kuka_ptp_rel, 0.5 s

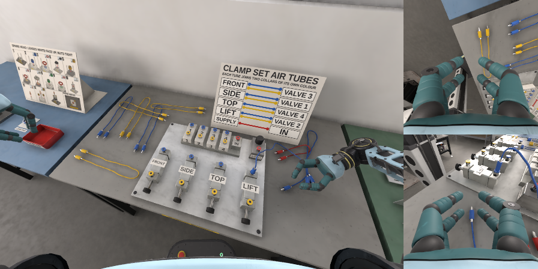R joints 47 75 -81 72 -32 92 141, 336 -348 80, -27 87 -42, 96 30 0, 25, tips 19 -21 131, 19 21 131, -19 21 131, -19 -20 131. L joints 99 76 -93 67 -84 102 -43, 441 546 235, -8 -12 -99, 83 -56 0, 25, tips 19 20 131, 19 -20 131, -19 -20 131, -19 20 131. Torso joints 757. Base. Head -1 52. Camera 128 -1 610, 62 -1 -79, -1 -100 0

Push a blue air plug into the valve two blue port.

R: PTP_REL {A1 -2.90, A2 -4.90, A3 -0.97, A4 -6.55, A5 0.34, A6 -1.26, A7 -3.92}
R: GRIP(10.7)
R: SET_thumb({thumb_x 0.0, thumb_y 8.7, thumb_z -2.5})
R: SET_index({index_x 0.0, index_y -12.0, index_z -3.5})
R: SET_middle({middle_x 0.0, middle_y -12.4, middle_z -3.5})
R: SET_ring({ring_x 0.0, ring_y 11.1, ring_z -3.4})
